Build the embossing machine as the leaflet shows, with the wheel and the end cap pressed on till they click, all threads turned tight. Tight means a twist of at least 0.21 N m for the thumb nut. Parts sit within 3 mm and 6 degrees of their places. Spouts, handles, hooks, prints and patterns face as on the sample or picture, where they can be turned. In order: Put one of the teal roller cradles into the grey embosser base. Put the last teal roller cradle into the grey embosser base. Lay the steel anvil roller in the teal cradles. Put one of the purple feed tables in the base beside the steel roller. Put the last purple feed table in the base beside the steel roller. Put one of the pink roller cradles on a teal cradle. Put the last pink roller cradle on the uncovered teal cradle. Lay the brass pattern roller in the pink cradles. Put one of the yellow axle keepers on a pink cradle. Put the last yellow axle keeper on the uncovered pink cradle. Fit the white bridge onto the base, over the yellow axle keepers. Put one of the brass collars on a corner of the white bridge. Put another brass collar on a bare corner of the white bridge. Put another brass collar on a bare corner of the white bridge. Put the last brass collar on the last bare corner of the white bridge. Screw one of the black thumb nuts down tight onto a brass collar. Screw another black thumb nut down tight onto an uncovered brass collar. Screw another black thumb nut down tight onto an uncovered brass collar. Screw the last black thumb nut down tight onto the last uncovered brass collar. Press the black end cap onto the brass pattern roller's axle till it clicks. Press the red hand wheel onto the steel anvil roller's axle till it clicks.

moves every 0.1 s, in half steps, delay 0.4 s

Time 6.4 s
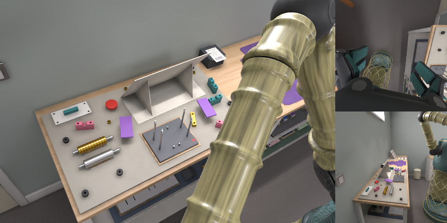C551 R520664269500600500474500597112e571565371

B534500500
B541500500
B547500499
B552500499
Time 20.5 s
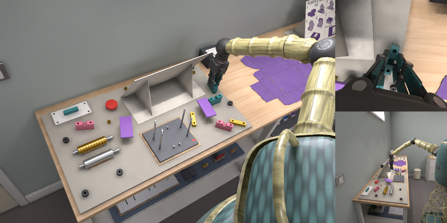C551 R584755515500600500594500534020e647635433

R527440484
R540426477500496500500e575502464
R546418470498496500500e599534456
R543416460498496500500e612572451
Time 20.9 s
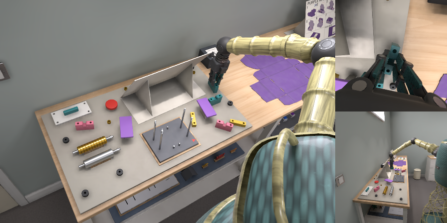C551 R585752515500600500594500534020e648634433

R534420449498494498500e606598451
R514434433498494498500e585598457
R493452416498494498500
R468470404500494498500
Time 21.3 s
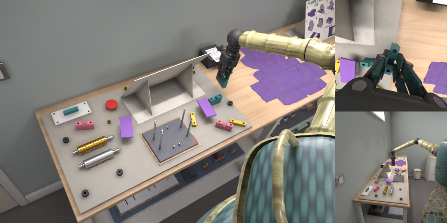C551 R594735510499600500593501537020e665636425

R451484396500496498500e529554482
R443492392498496498500
R439496393498494500500
R435494393500494500500
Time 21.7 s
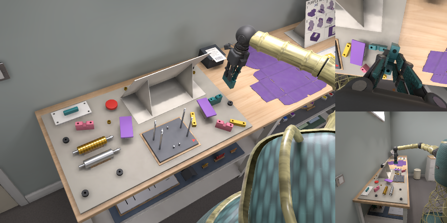C551 R596723495499600500591501541020e684656415

R435494393500494500500
R431490399498494500500
R426488406498496500500
R421482418498496500500
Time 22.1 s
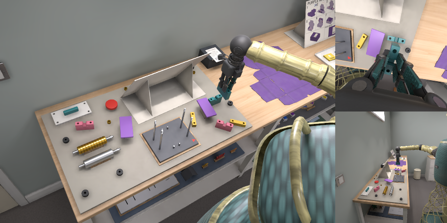C551 R586722474500600500590500545020e688663412

R416476429498494500500
R415470441498494500500
R416468453498496502500
R427472466498496502500
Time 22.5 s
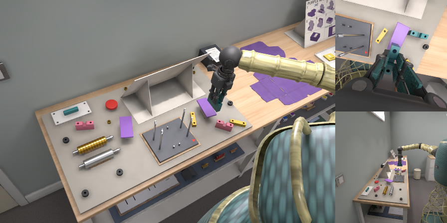C551 R572720453500600501588500548020e684656415

R442478477e455462516
R461488487498498502500
R475500492
R481506492
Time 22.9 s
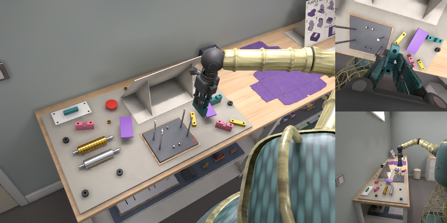C551 R552713440501600501586499551020e670636421

R485508489
R491506493
hold
hold
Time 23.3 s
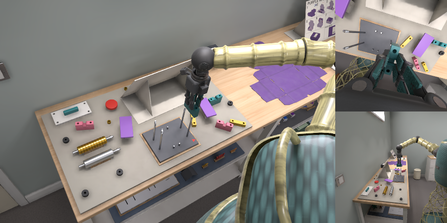C551 R544712437500600500585500553020e661628424

R504500502
hold
hold
hold
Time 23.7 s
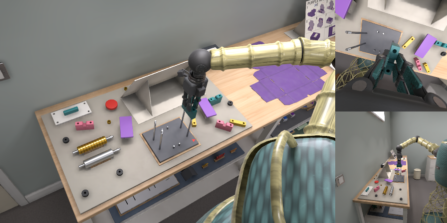C551 R542712436501600500585500553020e659627425

hold
hold
hold
hold
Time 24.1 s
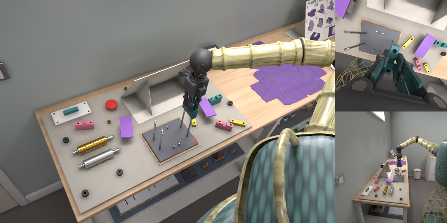C551 R543713436500600500585500553020e660628425

hold
R498500498
R500504500
R500508502
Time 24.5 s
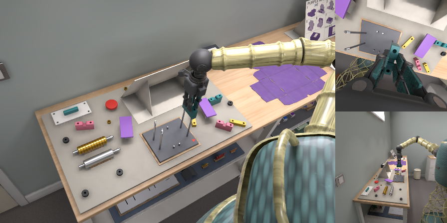C551 R543713436500600500585500553020e660628425

R500510500
R500508498
R500508498
R500508498
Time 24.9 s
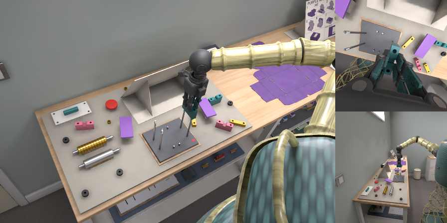C551 R543714436500600500585500553020e659628425

R500510498
R500510498
R500508498
R498508498
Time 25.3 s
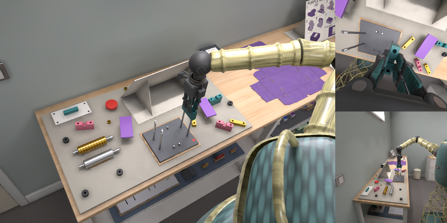C551 R543716436500600500585500553020e659628425

R498508500
R500508500
R500506500
R500502498
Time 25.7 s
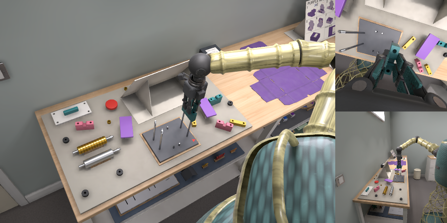C551 R543718436500600500585500553020e659629426

hold
hold
R500508500
R500522500e499512506
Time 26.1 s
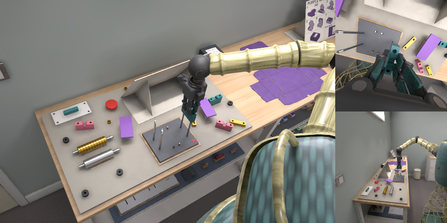C551 R543720436500600499585500553020e658629426

R500542498e493518511
R500560498
R500570500502498500500
R498572500
R500570498e479518516
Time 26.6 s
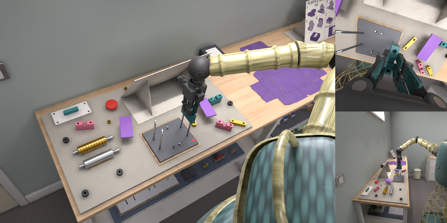C551 R543722436500600500585500553020e658630427

R500564498
R500550498
R500536498
R500524498
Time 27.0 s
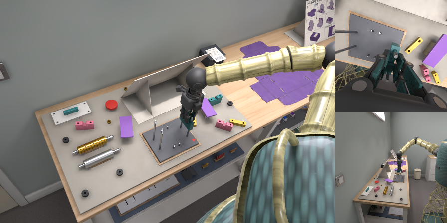C551 R543737436500600500585500553020e654633430

R500514498
R500506500
hold
hold
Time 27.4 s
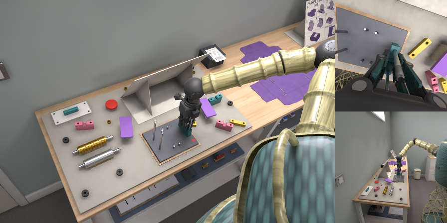C551 R543749436500600500585500553020e650636432

R500498498500500500512
hold
hold
hold
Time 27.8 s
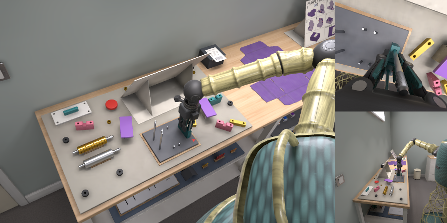C551 R543751436500600500585500553020e649636433

hold
R500490500
R500476500
R500452498e519492488
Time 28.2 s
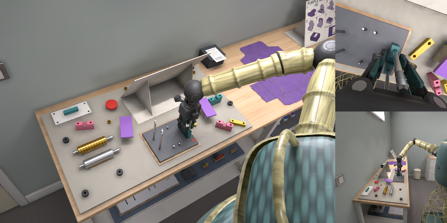C551 R543751436500600500585500553032e649636433

R500432498e525488484
R498416498e527482482
R498408498500500500504e525482482
R498418500500496500500e521484484
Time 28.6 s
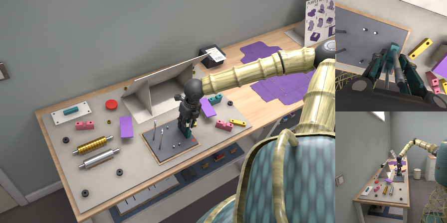C551 R543748437500600500585500553032e650635432

R500434500500492498500e513488489
R502450506500484498500e513494491
R509466515498478500500
R523484530500472500500
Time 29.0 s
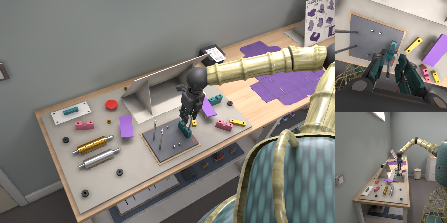C551 R543731436499600500585500553033e656632428

R534496541500468500500
R540500549500464498500
R542500553500462498500
R542500553500462500500
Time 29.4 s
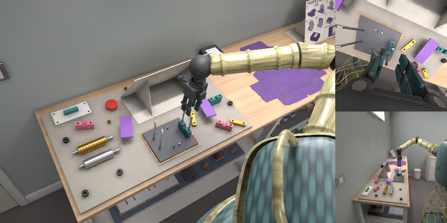C551 R544719438500600500578500562036e660631426

R542500553502464500500e537540487
R542500553502464500500
R542502553500462498500
R540502553500462498500
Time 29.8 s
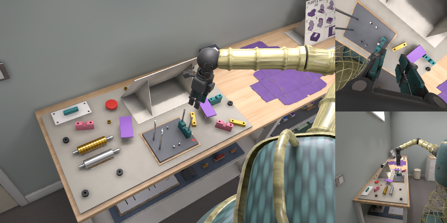C551 R553719448500600499559500581036e668637423

R540506551502462500500
R540512547502462500500
R538518545502464500500
R532526544502464500500
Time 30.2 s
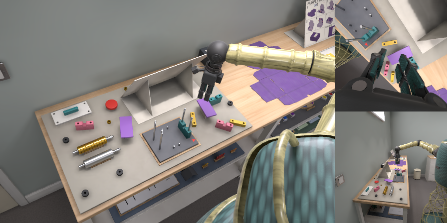C551 R562719460500600499534501594036e675645420

R529534540502462498500
R529540536500462498500
R529546536500464500500
R527550534502464500500
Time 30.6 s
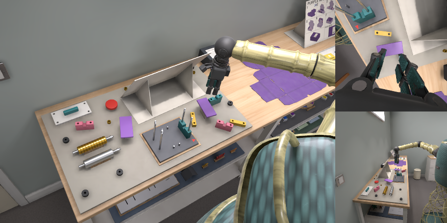C551 R571722471499600500506500600036e679650418

R525550530502464500500
R522544526500468500500
R518538523502474500500e500514502
R513534517502480500500
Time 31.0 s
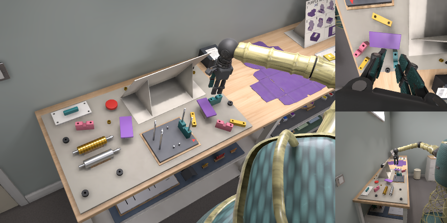C551 R578731480500600499477501597036e679653418

R509532509500486500500
R504524506500492500500
R502518500
R498508498
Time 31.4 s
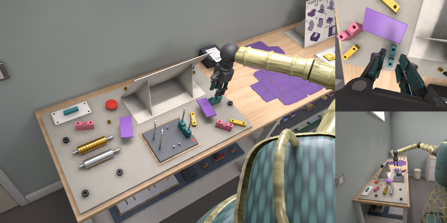C551 R583741487500600500454500589036e679655419

R498502498502500500500
hold
hold
hold
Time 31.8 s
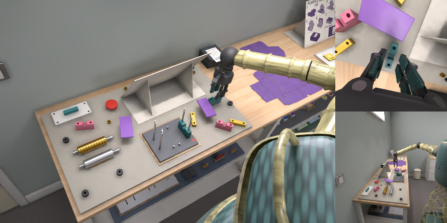C551 R585747488500600499448501585036e678655420

R500504498
R500514498
R500524500
R498528500
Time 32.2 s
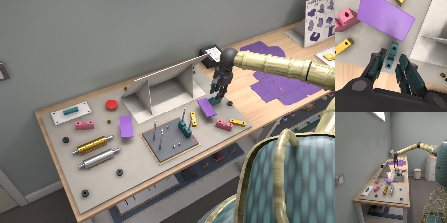C551 R584748488500600500448500585036e678655420

R498524498
R498514498
hold
R500500498
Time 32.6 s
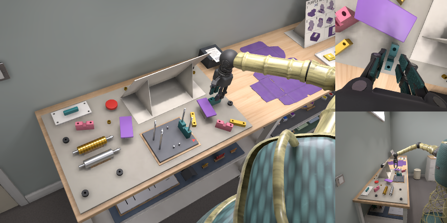C551 R585751488500600500448500585036e677655421

R498500498500500500473
hold
hold
hold
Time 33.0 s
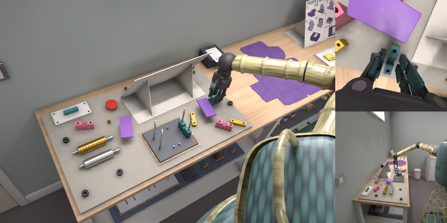C551 R584755488500600500448500585036e675655422

R500496498
R500488498
R500474498500502500500
R500452498500510500500
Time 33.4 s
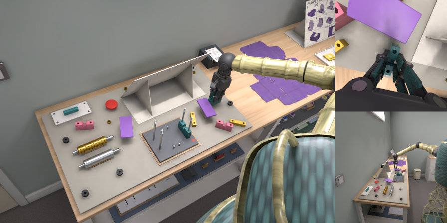C551 R584755488500600500448500585020e675655422

R498430498500518500500
R498410498500526500500
R498396498500532500500
R494392495500534498500e511498491
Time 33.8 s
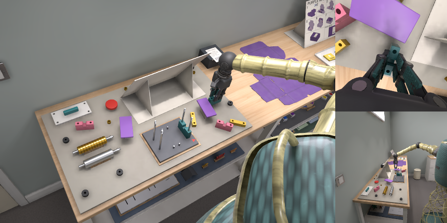C551 R585753488500600500449500586020e676655421

R489396487500536498500e504492496
R476410476500536498500e496482500
R463424463498536500500e492478503
R448444450498538500500
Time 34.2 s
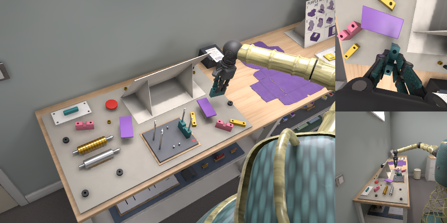C551 R585734488499600500465499594020e681655418

R437462439500538500500
R428478430500536498500
R421490422500534500500
R417498421500534500500
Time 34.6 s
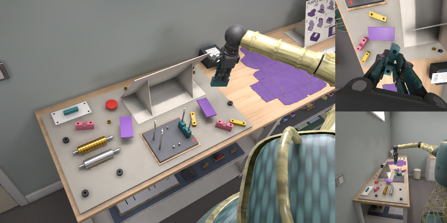C551 R581715484500600500492500600020e681652417

R419500420498534502500e457462518
R419500420498534502500e455462518
R423500424498534502500e449454516
R426500426498534502500e439448517
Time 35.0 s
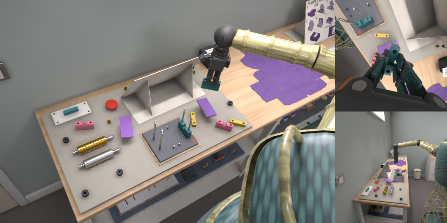C551 R566710470500600501520499598020e674642420

R424502426498534502500e433448518
R421500424500534502500e425448516
R419498420500534502500e419446513
R419496420498532502500e413446511
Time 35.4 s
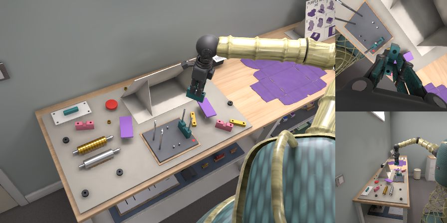C551 R548709452501600500544499590020e663631424

R421498424498532500500e410450509
R430500434500530502500e416458505
R439502443500524502500e428464502
R454504454498518502500e440474501
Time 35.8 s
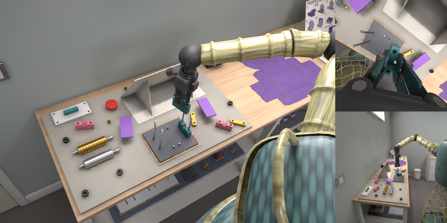C551 R531710436500600501566499575020e647619428

R467508467498514502500e456484502
R481512484498508502500e472496502
R494514495e486504503
R498508498500500500500e496504502
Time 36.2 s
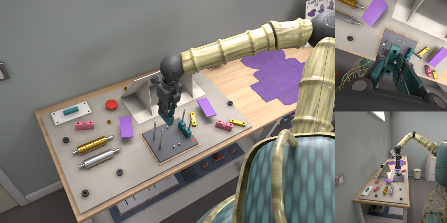C551 R516710421500600501581499559020e628609429

hold
R500498498
hold
hold
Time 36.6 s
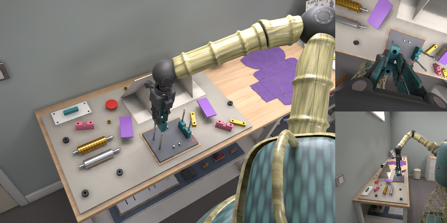C551 R511712416500600499585500553020e621607429

hold
hold
hold
R498500500
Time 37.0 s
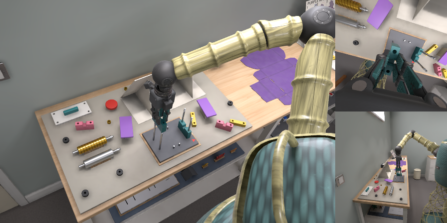C551 R511713416500600500585500553020e621607429

R498504500
R500508500
R500510500
R500508500
R500508500
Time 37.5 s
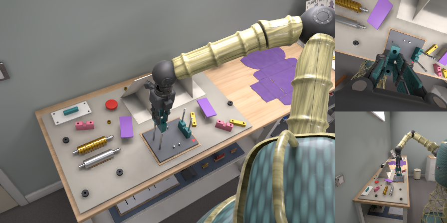C551 R511713416500600500585500553020e621607430

R500510498
R500510498
R498510500
R498510500
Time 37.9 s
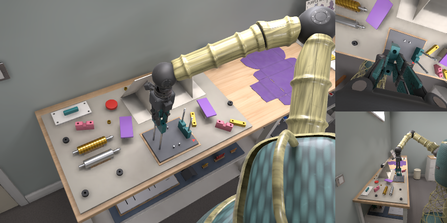C551 R511715417500600500585500553020e620607430

R500510498
R500508498
R500508498
R500508500
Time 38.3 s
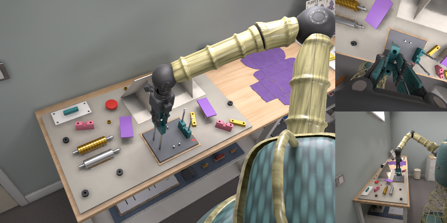C551 R511718417500600500585500553020e619608430

R500508500e500510506
hold
R500500502500500500500
hold
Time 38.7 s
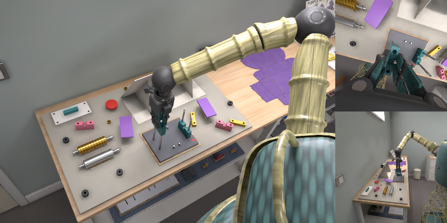C551 R511719416500600500585500553020e618608431

hold
R498498498500500500500
hold
hold
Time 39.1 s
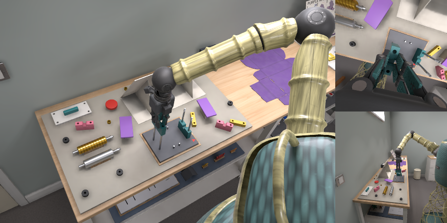C551 R511719417500600500585500553020e619609431

hold
hold
R500498498
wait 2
R500500498
R500502498
R500504500
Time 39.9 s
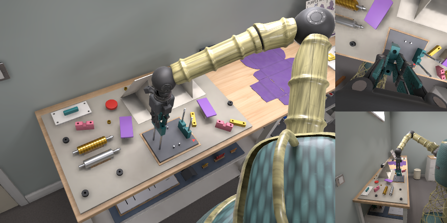C551 R511719416500600500585500553020e618609431

R498504500
hold
R500500498
hold
hold
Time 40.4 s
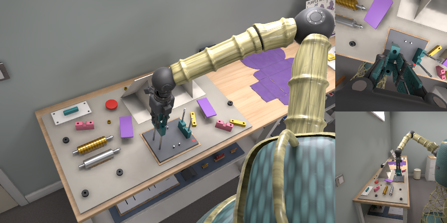C551 R511720417500600500585500553020e618609431

R500508500
R500522500
R498542498
R498560498
